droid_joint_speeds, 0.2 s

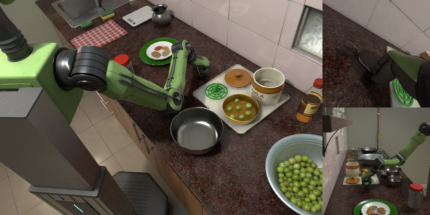R joints 17 30 83 -84 59, 516 -452 16, -4 4 -100, 43 -90 -6, 0, tips 15 38 124, 23 53 125, 6 50 125, -10 40 62. Torso joints 769. Base. Camera -431 -501 894, 63 19 -76, 13 -98 -15

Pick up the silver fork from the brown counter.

[0.00, 0.00, 0.00, 0.00, 0.00, 1.00, 0.000, 0.000, 0.000, 0.000, 0.000, 0.000, 0.000, 0.000, 0.000, 0.000, 0.000, -0.008, 0.000, 0.000, 0.000, 0.00]
